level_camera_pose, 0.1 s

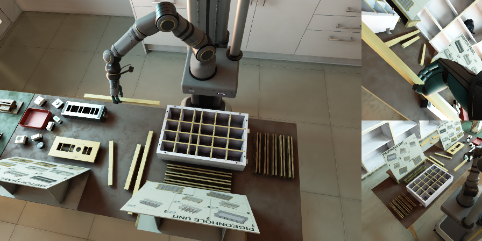R -379 957 642, 0 100 0, -20 0 -98, 16, tips 13 25 104, 18 52 105, 4 53 105. Base. Camera 1079, -7 88 47, 100 8 0
R405739411500600500480500402016t500500500i500500500m500500500 B500500500

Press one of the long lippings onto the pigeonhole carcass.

R417736401500600500481500402001t501512497i499494498m500496499
